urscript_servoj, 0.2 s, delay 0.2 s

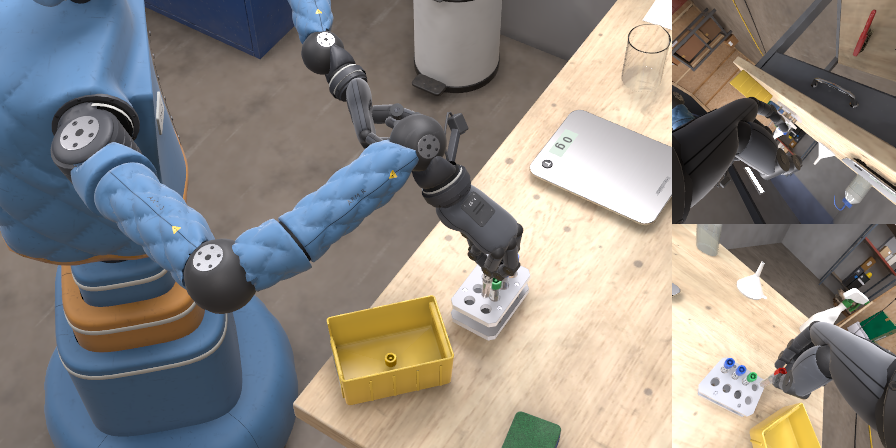R joints 112 65 -90 91 61 -90 68, 587 -495 161, 0 0 -100, 70 -72 0, 7, tips 17 32 123, 24 56 125, 6 56 124, -14 43 56. L joints 89 12 -99 98 0 -23 -21, 554 -178 80, 88 -48 -3, 46 82 33, 20, tips 23 -21 124, 27 -80 121, 6 -35 66, -15 -74 122. Torso joints 305. Camera 314 -1375 1409, 5 62 -78, 98 -17 -7
servoj([1.9551, 1.1399, -1.5749, 1.5862, 1.0687, -1.5650, 1.1886]) # right
rq_move(235) # right
set_thumb([0.017, 0.032, 0.123]) # right
set_index([0.024, 0.056, 0.125]) # right
set_middle([0.006, 0.056, 0.124]) # right
set_ring([-0.014, 0.043, 0.056]) # right
servoj([1.5466, 0.2079, -1.7301, 1.7095, 0.0043, -0.4026, -0.3587]) # left
rq_move(202) # left
set_thumb([0.023, -0.021, 0.124]) # left
set_index([0.027, -0.080, 0.121]) # left
set_middle([0.006, -0.035, 0.066]) # left
set_ring([-0.015, -0.074, 0.122]) # left
set_torso([0.305])

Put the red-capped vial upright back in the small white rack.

servoj([1.9110, 1.1551, -1.5823, 1.6095, 1.0479, -1.5282, 1.2200]) # right
rq_move(255) # right
set_thumb([0.020, 0.051, 0.117]) # right
set_index([0.023, 0.045, 0.120]) # right
set_middle([0.006, 0.048, 0.121]) # right
set_ring([-0.013, 0.043, 0.056]) # right
rq_move(203) # left
set_middle([0.006, -0.035, 0.067]) # left
set_ring([-0.015, -0.073, 0.122]) # left
